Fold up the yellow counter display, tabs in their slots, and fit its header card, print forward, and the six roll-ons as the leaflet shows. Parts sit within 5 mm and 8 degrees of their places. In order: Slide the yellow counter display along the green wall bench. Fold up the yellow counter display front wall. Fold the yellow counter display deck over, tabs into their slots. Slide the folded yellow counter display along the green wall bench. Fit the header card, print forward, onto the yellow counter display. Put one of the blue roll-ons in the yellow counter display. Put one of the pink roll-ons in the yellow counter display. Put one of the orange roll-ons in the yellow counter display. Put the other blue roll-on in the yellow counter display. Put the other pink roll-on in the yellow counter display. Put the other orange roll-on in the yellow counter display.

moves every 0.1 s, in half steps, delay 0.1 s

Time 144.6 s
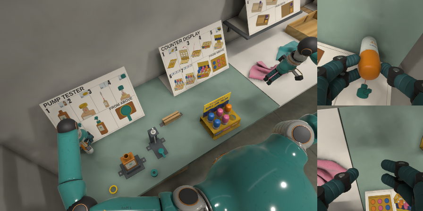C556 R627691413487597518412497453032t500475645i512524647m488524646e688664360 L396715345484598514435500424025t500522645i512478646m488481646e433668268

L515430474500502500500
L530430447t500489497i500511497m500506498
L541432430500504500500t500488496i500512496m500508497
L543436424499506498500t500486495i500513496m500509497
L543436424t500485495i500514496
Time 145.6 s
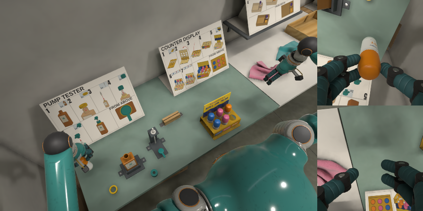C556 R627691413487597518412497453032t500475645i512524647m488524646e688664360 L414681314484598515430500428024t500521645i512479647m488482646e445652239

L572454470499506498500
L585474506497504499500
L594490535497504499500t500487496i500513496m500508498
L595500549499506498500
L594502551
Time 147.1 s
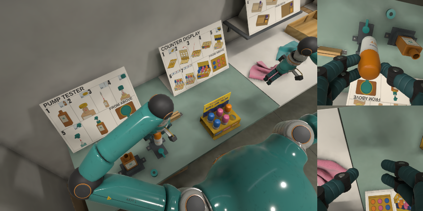C556 R627691413487597518412497453032t500475645i512524647m488524646e688664361 L490671337486598516422499438024t500522645i512479647m488481646e441643285

L595500549502504499500
L595500549502506499500t500488496i500512496m500507498
L595500549
L595500549502504499500e567474577
L595500549502506499500e572476570
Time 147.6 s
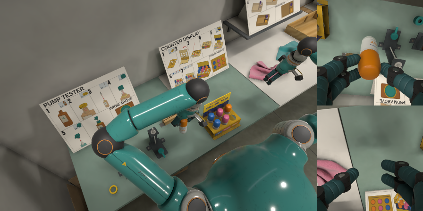C556 R627691413487598518412497453032t500475645i512524647m488524646e688664361 L516672351487598516419499441024t500522645i512479647m488481646e455634310

L595500549e578482567
L593500550501504497500e582486562
L595500549502506499500e585488556
L595500549502506499500e587492551
L595500549e591496546
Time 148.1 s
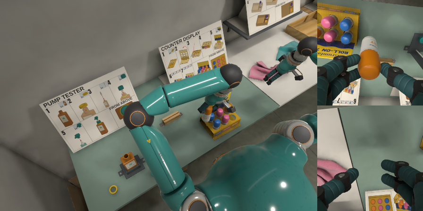C556 R627691413487597518412497453032t500475645i512524647m488524646e688664361 L543672364488598517417499445024t500522645i512479647m488481646e478628328

L595500549500504500500e594498540
L595500549502506499500e597500532
L595500549502506499500e598504526
L589512547502504499500e595520528
L582532542502504499500
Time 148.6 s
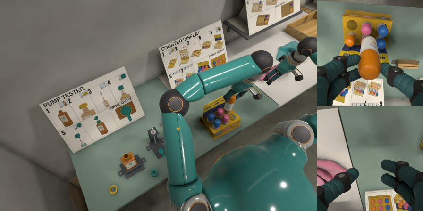C556 R627691413487598518412497453032t500475645i512524647m488524646e688664361 L566672376489598517415499448024t500522645i512479647m488481646e505628338

L560560531502506499500
L531584515502506499500
L509594504
L500588500501504497500
L499560498e488520511
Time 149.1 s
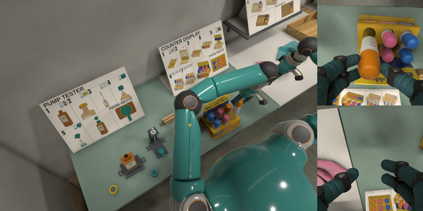C556 R627691413487597518412497453032t500475645i512524647m488524646e688664361 L580689382489598518413499451024t500522645i512479647m488481646e517639345

L499526498500500500500e495506503
L500504500
hold
hold
L500512500
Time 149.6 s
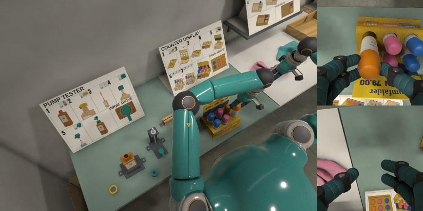C556 R627691413487597518412497453032t500475645i512524647m488524646e688664360 L580698382490598518412500452024t500522645i512479647m488481646e515642347

L500528500498500501500
L500534500
L501534502
L500544500
L499552498
